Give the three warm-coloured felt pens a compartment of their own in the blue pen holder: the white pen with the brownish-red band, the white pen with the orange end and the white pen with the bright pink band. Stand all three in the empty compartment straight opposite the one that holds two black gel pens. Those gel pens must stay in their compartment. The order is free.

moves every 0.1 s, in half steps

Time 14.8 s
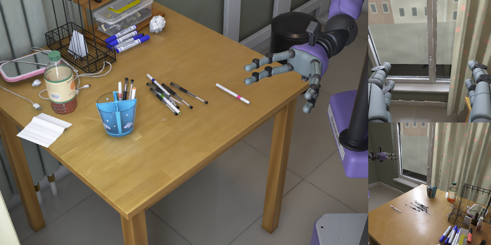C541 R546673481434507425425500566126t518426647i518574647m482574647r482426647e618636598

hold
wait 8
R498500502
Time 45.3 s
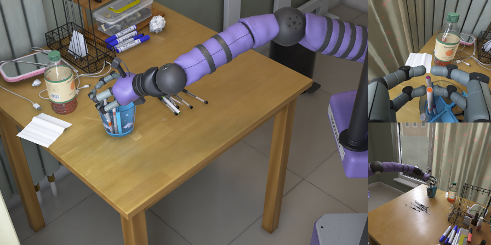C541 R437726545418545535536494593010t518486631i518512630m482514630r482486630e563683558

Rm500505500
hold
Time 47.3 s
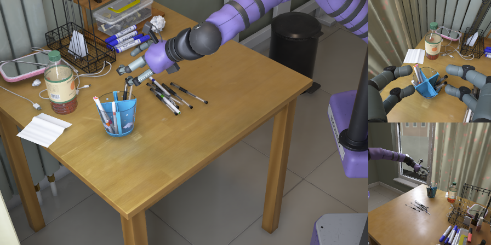C541 R461705546422554533538498592050t518467632i518532632m482533631r482467632e578657571

hold
hold
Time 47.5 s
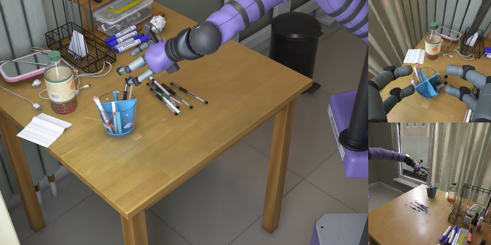C541 R461705546422554533538498592050t518467632i518532632m482533631r482467632e578657571

hold
hold
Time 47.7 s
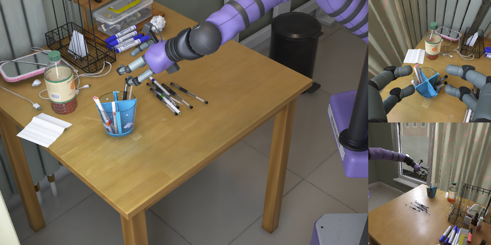C541 R461705546422554533538498592050t518467632i518532632m482533631r482467632e578657571

done
